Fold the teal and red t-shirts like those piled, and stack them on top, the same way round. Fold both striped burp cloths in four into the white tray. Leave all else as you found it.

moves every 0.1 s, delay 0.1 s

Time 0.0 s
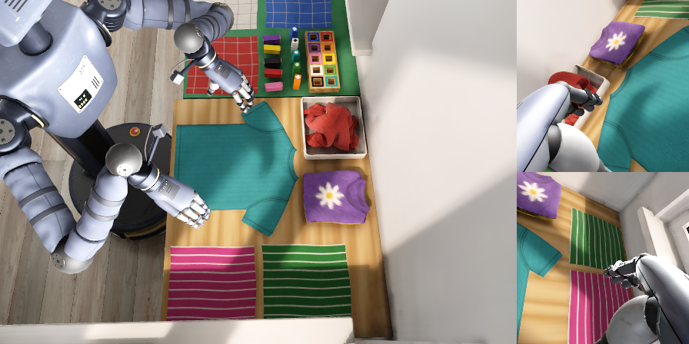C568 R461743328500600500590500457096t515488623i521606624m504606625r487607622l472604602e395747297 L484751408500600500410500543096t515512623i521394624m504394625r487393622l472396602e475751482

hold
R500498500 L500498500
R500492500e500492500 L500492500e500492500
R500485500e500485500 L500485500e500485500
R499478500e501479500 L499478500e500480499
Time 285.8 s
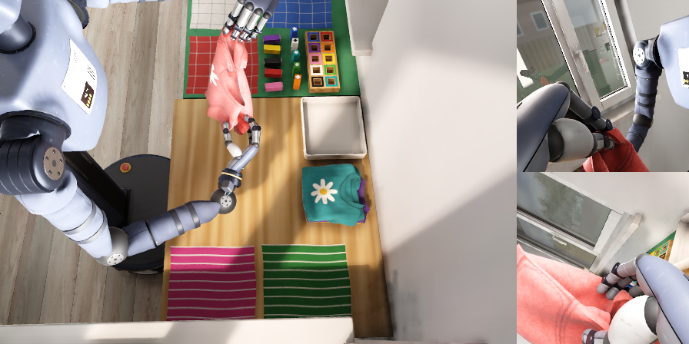C568 R491751390467474591594500534049t515515625i521579626m504580626r487576622l472580610e414753303 L491678407447576464523554581000t513456625i523448626m502448627r487453622l472451609e466701468

R504501493r500509499
R504502490
R505502488m499499500
R506502486r501500500
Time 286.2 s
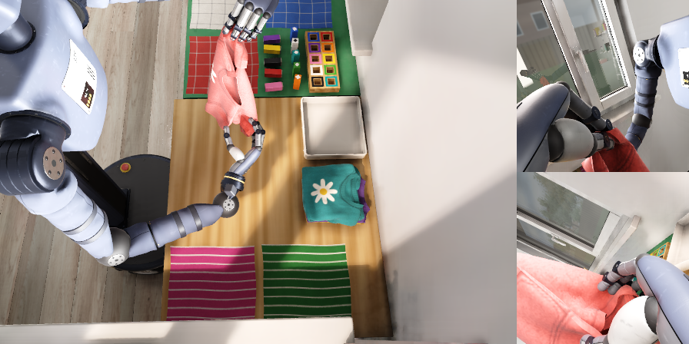C568 R493752387467475591594500534058t515511625i521582626m505586625r487587621l472585609e415753302 L491678407447576464523554581000t513456625i523448626m502448627r487453622l472451609e466701468

R506501483m499497501r501499500
R506502481r501498500
R506503482m499497500r501498500
R504501488r501498500
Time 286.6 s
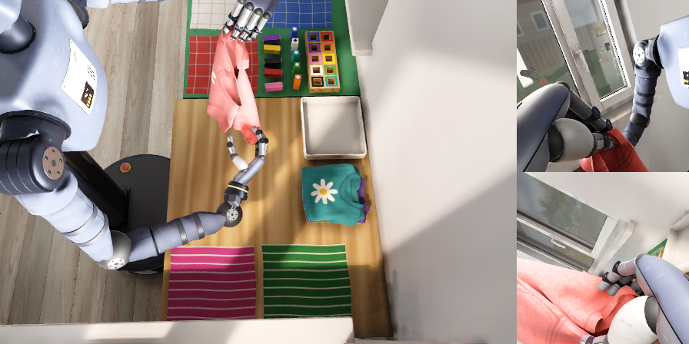C568 R496753380467474591594500534057t515511625i521582626m504584626r487586621l472585609e416752300 L491678407447576464523554581000t513456625i523448626m502448627r487453622l472451609e466701468

Rm499498500
Rm499499500r500499500
Rr500499500
hold
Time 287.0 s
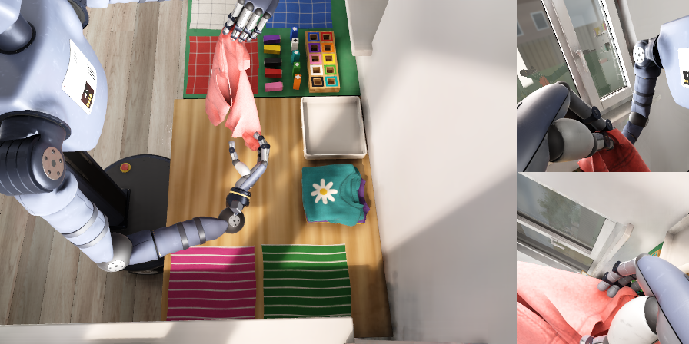C568 R497753377467474591594500534056t515511625i521582626m504582625r488584621l472585609e417751299 L491678407447576464523554581000t513456625i523448626m502448627r487453622l472451609e466701468

Rr501499501
hold
Rm499501500
hold
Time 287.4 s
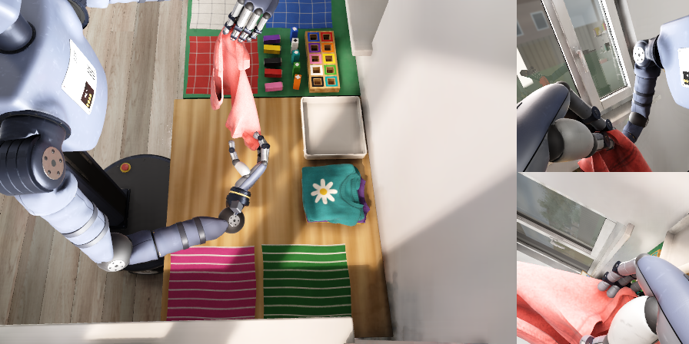C568 R497753377467474591594500534055t515511625i521582626m504581625r488583622l472585609e417751299 L491678407447576464523554581000t513456625i523448626m502448627r487453622l472451609e466701468

hold
hold
Rm498502500r500499499
hold
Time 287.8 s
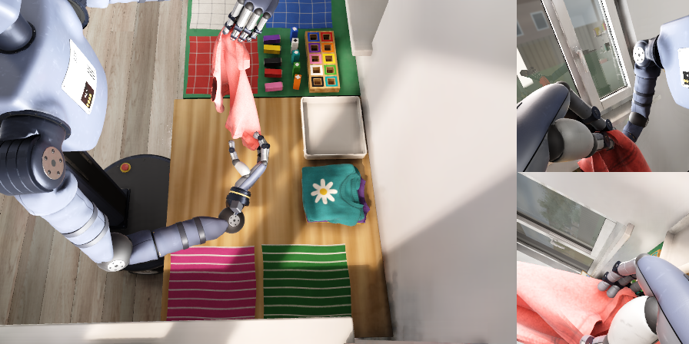C568 R497753377467474591594500534055t515511625i521582626m504581625r488583622l472585609e417751299 L491678407447576464523554581000t513456625i523448626m502448627r487453622l472451609e466701468

hold
Rm500492500r500512500l501505499
Rr501513499l501512496
Rr500514499l499511496
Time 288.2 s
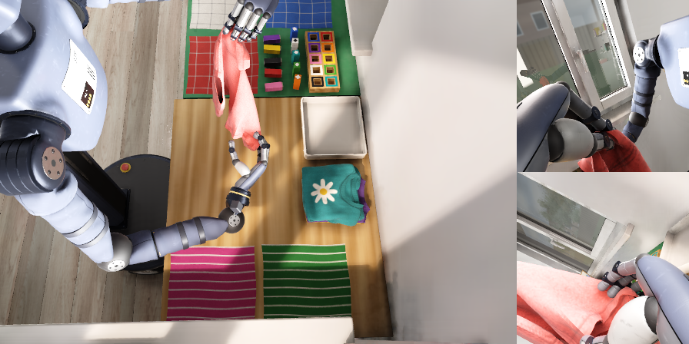C568 R497753377467474591594500534055t515511625i521582626m504581625r487585622l473586609e417751299 L491678407447576464523554581000t513456625i523448626m502448627r487453622l472451609e466701468

Rr499513498l497511496
Rr498513497l496510495
Rr499513496l497509495
Rr499513495l498504497
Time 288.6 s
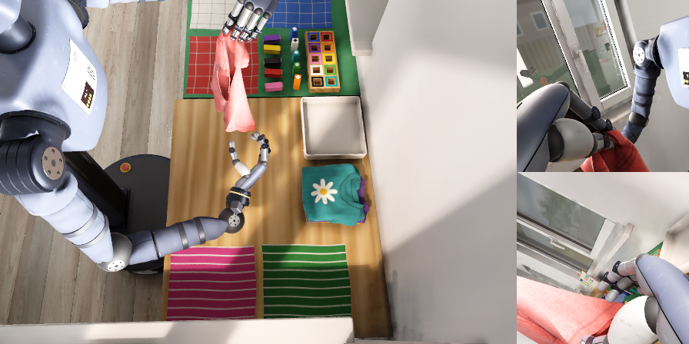C568 R497753377467475591594500534052t515511625i521582626m504574625r486605619l470603603e417751299 L491678407447576463523554581000t513456625i523448626m502448627r487453622l472451609e466701468

Rr499513495
Rr499511495l499504497
Rr499508496
Rr500506497
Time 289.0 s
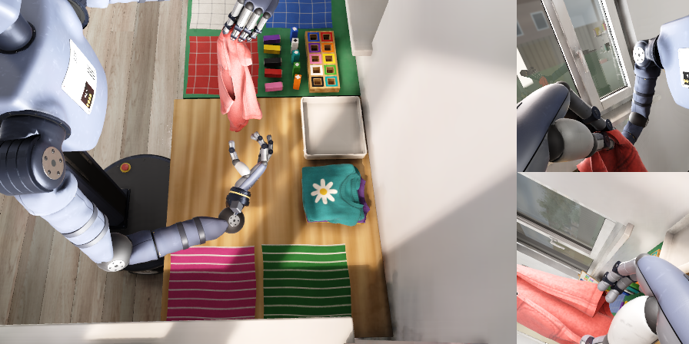C568 R497753377467475591594500534052t515511625i521582626m504574625r485621613l469604603e417751299 L491678407447576464523554581000t513456625i523448626m502448627r487453622l472451609e466701468

hold
Rr500503499l499504497
Rr500503499
Rr500503499
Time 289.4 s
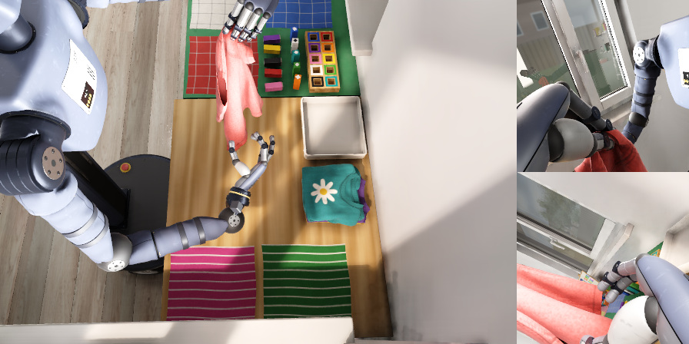C568 R497753377467475591594500534052t515511625i521582626m504574625r485628610l469605602e417751299 L491678407447576464523554581000t513456625i523448626m502448627r487453622l472451609e466701468

Rr499503499
Rr499503498l498504497
Rr499504498
hold
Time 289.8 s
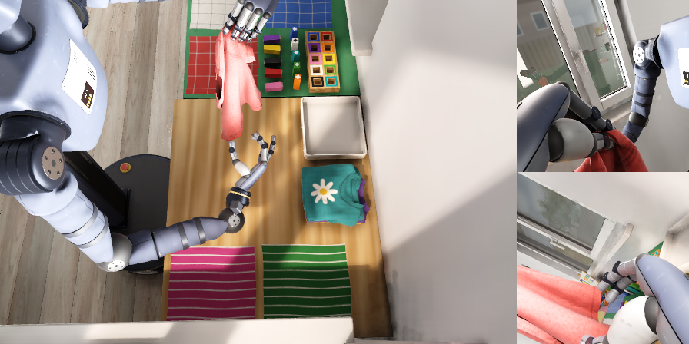C568 R497753377467475591594500534052t515511625i521582626m504574625r484632608l469606602e417751299 L491678407447576464523554581000t513456625i523448626m502448627r487453622l472451609e466701468

Rr500503499l499504497
Rr500501499
Rl499504497
Rl499504497
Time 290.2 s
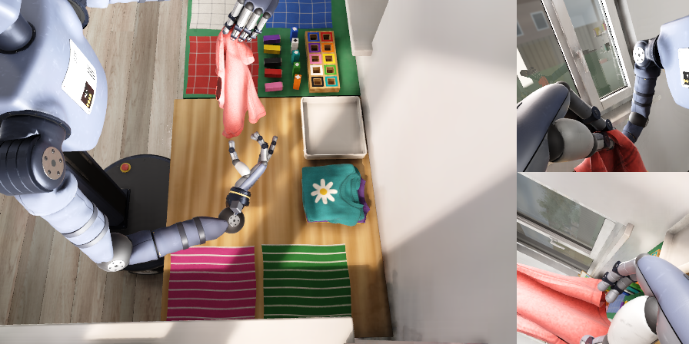C568 R497753377467475591594500534052t515511625i521582626m504574625r484636606l468607601e417751299 L491678407447576464523554581000t513456625i523448626m502448627r487453622l472451609e466701468

hold
Rl499504497
Rl499504497
Rl499504497
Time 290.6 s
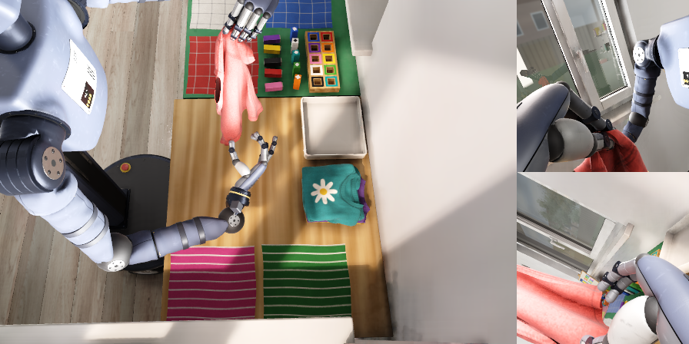C568 R497753377467475591594500534052t515511625i521582626m504574625r484636606l468609600e417751299 L491678407447576464523554581000t513456625i523448626m502448627r487453622l472451609e466701468

Rl499504497
Rl499504497
Rl499504497
Rl499504497
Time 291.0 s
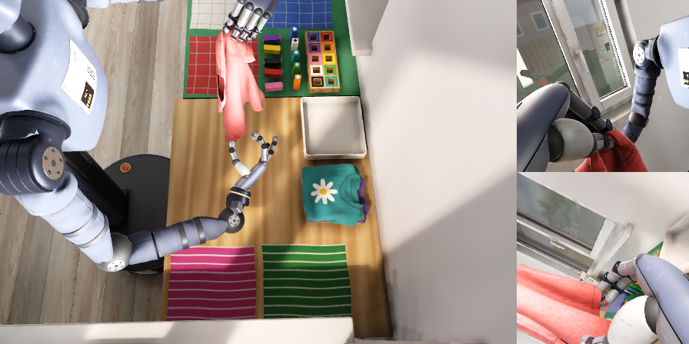C568 R497753377467475591594500534052t515511625i521582626m504574625r484636606l467613596e417751299 L491678407447576464523554581000t513456625i523448626m502448627r487453622l472451609e466701468

Rl499503497
Rl499503497
Rl499503497
hold
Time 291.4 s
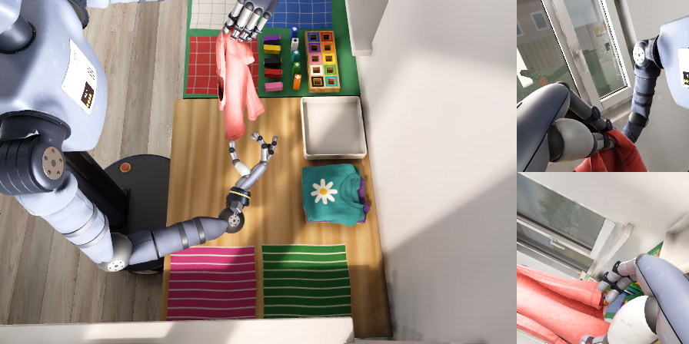C568 R497753377467475591594500534051t515511625i521582626m504574625r484636606l465617592e417751299 L491678407447576464523554581000t513456625i523448626m502448627r487453622l472451609e466701468

hold
hold
hold
hold
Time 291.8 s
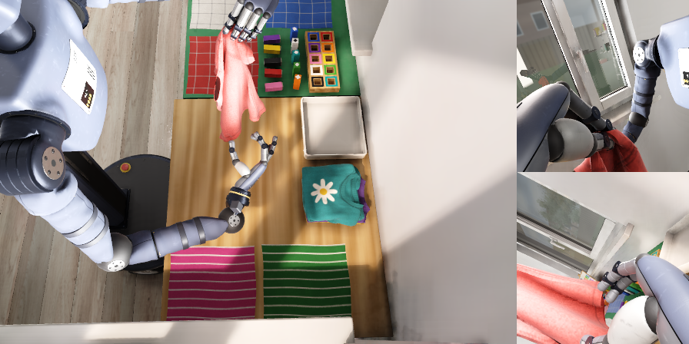C568 R497753377467475591594500534051t515511625i521582626m504574625r484636606l465619590e417751299 L491678407447576464523554581000t513456625i523448626m502448627r487453622l472451609e466701468

hold
hold
hold
hold
